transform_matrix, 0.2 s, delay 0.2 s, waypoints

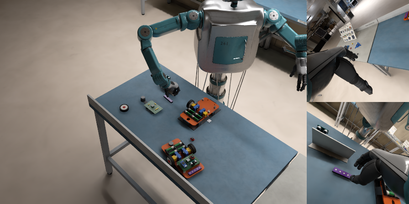R 245 -372 60, -5 -5 -100, -39 92 -2, 30, tips 15 24 124, 23 69 125, 6 70 125. L 467 280 327, 0 0 -100, -100 0 0, 96, tips 15 12 123, 21 -106 124, 4 -106 125. Base. Camera 1694 -547 1389, -72 3 -69, 4 100 0
right matrix: -0.918 -0.394 -0.053 0.245 -0.392 0.919 -0.047 -0.372 0.067 -0.023 -0.998 0.060; gripper: 0.030; thumb: 0.015 0.024 0.124; index: 0.023 0.069 0.125; middle: 0.006 0.070 0.125
left matrix: 0.000 -1.000 0.000 0.467 -1.000 0.000 0.000 0.280 0.000 0.000 -1.000 0.327; gripper: 0.096; thumb: 0.015 0.012 0.123; index: 0.021 -0.106 0.124; middle: 0.004 -0.106 0.125
base: 0.000 0.000 0.000

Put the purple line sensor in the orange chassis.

right matrix: -0.818 -0.575 -0.003 0.238 -0.575 0.818 0.010 -0.386 -0.003 0.009 -1.000 0.052; gripper: 0.031; index: 0.023 0.070 0.125; middle: 0.006 0.070 0.126
left matrix: 0.001 -1.000 0.000 0.467 -1.000 -0.001 0.000 0.279 0.000 0.000 -1.000 0.327
